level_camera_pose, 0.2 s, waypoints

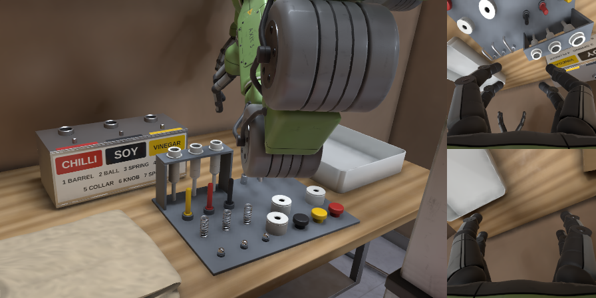R 74 244 1232, 0 100 0, -98 0 -22, 126, tips 18 -74 147, 18 74 147, -18 74 147, -18 -74 147. L 55 241 839, -2 91 42, -100 1 -7, 73, tips 18 48 147, 18 -41 147, -18 -41 147, -18 41 147. Base. Camera 501, 3 39 92, 100 -6 0
R519561558500600500402500478126t500500500i500500500m500500500r500500500 L514560460498591542400501493073t500500500i500500500m500500500r500500500 B500500500

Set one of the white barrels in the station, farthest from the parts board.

L504573472509586550402500518048t500484500i500511500m500512500r500488500 B501500500
